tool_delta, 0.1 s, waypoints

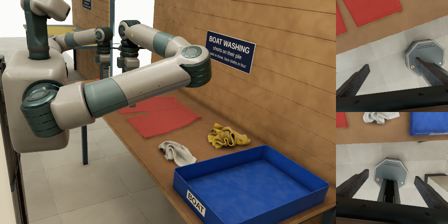R -122 428 1104, 0 100 0, 33 0 -95, 128. L -294 517 1488, 0 100 0, 33 0 -95, 128. Base. Camera 1611, 3 40 92, 100 -8 0

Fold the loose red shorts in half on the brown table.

R500499500 L500499500 B517544505
